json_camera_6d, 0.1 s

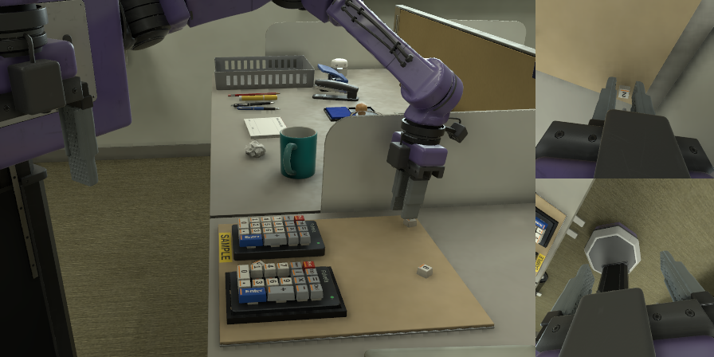R -203 10 465, 1 91 40, -57 34 -75, 94. L 236 50 923, -11 92 37, -32 -38 87, 25. Base. Camera 466, -1 -91 -40
{"right": {"position": [-0.203, 0.010, 0.465], "rotation": [0.823, 0.224, -0.522, -0.568, 0.337, -0.751], "gripper": 0.094}, "left": {"position": [0.236, 0.050, 0.923], "rotation": [-0.942, 0.021, -0.335, -0.317, -0.383, 0.868], "gripper": 0.025}, "base": [0.000, 0.000, 0.000]}

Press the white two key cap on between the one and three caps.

{"right": {"position": [-0.204, 0.010, 0.464], "rotation": [0.823, 0.224, -0.522, -0.568, 0.337, -0.751], "gripper": 0.094}, "left": {"position": [0.241, 0.048, 0.927], "rotation": [-0.941, 0.026, -0.338, -0.322, -0.383, 0.866], "gripper": 0.025}, "base": [0.000, 0.000, 0.000]}
